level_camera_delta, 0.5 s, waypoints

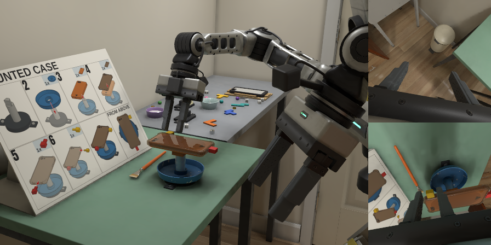R -22 359 1032, -19 91 -37, 90 1 -43, 28. L 113 265 512, -53 85 -7, -13 0 99, 82. Base. Camera 1265, 1 32 95, 100 -2 0

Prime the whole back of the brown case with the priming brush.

R520501576483536514500 L500500500 B500500500
